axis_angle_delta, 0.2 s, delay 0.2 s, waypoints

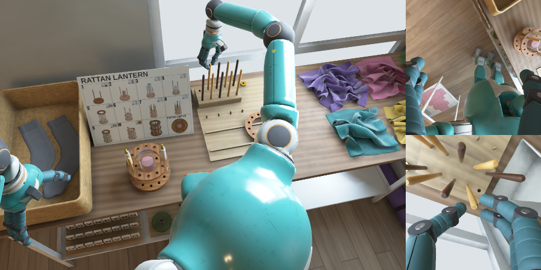R 482 -521 205, -7 14 -99, 20 97 13, 18, tips 0 -18 146, 12 17 147, -12 17 147. L 327 273 496, 0 -1 -100, 27 -96 1, 126, tips 0 75 145, 12 -74 147, -12 -74 147. Base. Camera -57 245 1162, 30 -42 -85, -78 -63 4

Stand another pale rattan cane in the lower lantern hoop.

right position: 0.0 0.0 0.0; gripper: 1.6; thumb: 0.0 0.3 0.0; index: 0.0 -0.2 0.0; middle: 0.0 0.0 0.0
left position: 0.0 0.0 0.0
base: 0.0 0.0 0.0
